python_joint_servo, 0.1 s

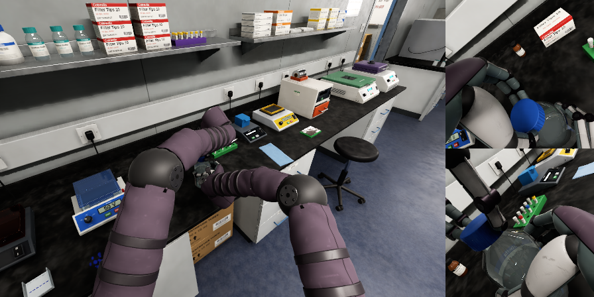R joints -19 65 15 79 28 -39 27, 775 190 91, 51 79 -34, 84 -54 0, 68, tips 16 -1 140, 21 81 141, 4 83 141, -12 85 136, -28 80 121. L joints -22 49 -12 69 -52 61 90, 769 186 172, 0 1 -100, -60 -80 0, 41, tips 15 -12 140, 24 -69 141, 7 -68 140, -9 -34 60, -22 -34 54. Torso joints 461. Camera 62 10 722, 81 9 -58, 11 -99 0
right.servo_j([-0.335, 1.127, 0.257, 1.385, 0.493, -0.677, 0.464])
right.gripper.move(0.068)
right.move_thumb(0.016, -0.001, 0.140)
right.move_index(0.021, 0.081, 0.141)
right.move_middle(0.004, 0.083, 0.141)
right.move_ring(-0.012, 0.085, 0.136)
right.move_little(-0.028, 0.080, 0.121)
left.servo_j([-0.391, 0.861, -0.218, 1.207, -0.904, 1.068, 1.563])
left.gripper.move(0.041)
left.move_thumb(0.015, -0.012, 0.140)
left.move_index(0.024, -0.069, 0.141)
left.move_middle(0.007, -0.068, 0.140)
left.move_ring(-0.009, -0.034, 0.060)
left.move_little(-0.022, -0.034, 0.054)
torso.move(0.461)

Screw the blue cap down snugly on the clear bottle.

right.servo_j([-0.335, 1.127, 0.258, 1.385, 0.491, -0.676, 0.466])
right.gripper.move(0.054)
right.move_thumb(0.015, 0.027, 0.138)
right.move_index(0.020, 0.065, 0.138)
right.move_middle(0.004, 0.072, 0.139)
right.move_ring(-0.013, 0.080, 0.135)
right.move_little(-0.028, 0.077, 0.121)
left.servo_j([-0.291, 0.712, -0.125, 1.412, -0.965, 0.720, 1.172])
left.gripper.move(0.026)
left.move_thumb(0.017, -0.041, 0.134)
left.move_index(0.022, -0.054, 0.137)
left.move_middle(0.006, -0.054, 0.135)
left.move_ring(-0.009, -0.035, 0.058)
left.move_little(-0.023, -0.034, 0.053)
